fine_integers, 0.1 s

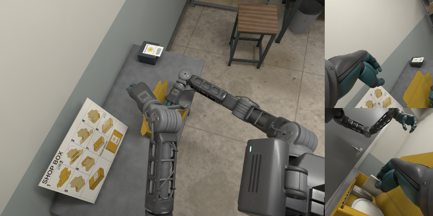R 554 -321 893, 13 74 -66, 10 65 75, 1, tips 15 41 123, 21 58 125, 4 57 125, -12 56 122. L 596 -202 1267, 36 -25 -90, -73 52 -44, 22, tips 15 -28 124, 21 -65 125, 4 -65 125, -12 -65 121. Base. Camera 338 132 1973, 22 -40 -89, -94 -34 -8
55371,-32106,89337,2254,27877,12654,94,1539,4146,12299,2123,5753,12468,431,5729,12480,-1221,5571,12165,59598,-20242,126694,-13170,25489,-5898,2191,1499,-2806,12443,2062,-6512,12513,442,-6481,12521,-1213,-6544,12130,0,0,0

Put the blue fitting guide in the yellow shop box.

55384,-32534,87403,2289,28087,12291,0,1440,4765,12096,2080,5054,12232,438,5582,12425,-1241,5422,12097,59598,-20321,126728,-13168,25491,-5915,2184,1511,-2819,12442,2061,-6508,12515,443,-6532,12451,-1218,-6604,12150,17,0,1
